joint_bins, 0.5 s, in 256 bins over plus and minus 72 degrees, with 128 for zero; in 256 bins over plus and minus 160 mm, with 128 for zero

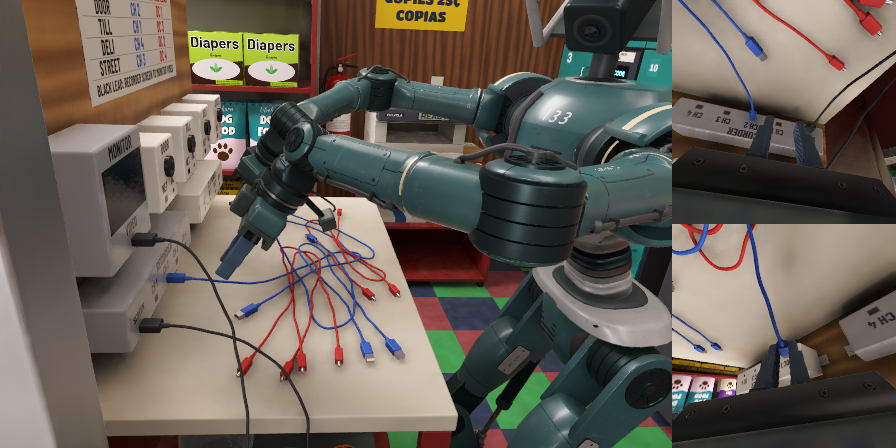R joints 98 20 -102 78 -116 84 -86, 625 -142 124, 47 -32 -82, 55 83 0, 14. L joints 95 35 -95 92 -117 69 -117, 613 147 135, 57 -2 -82, 1 100 -1, 29. Torso joints 400. Base. Camera 509 766 456, -8 -92 -38, -100 7 4

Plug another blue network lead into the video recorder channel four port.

126 124 132 125 131 102 83 1 128 128 128 128 128 128 128 67 128 128 128 128
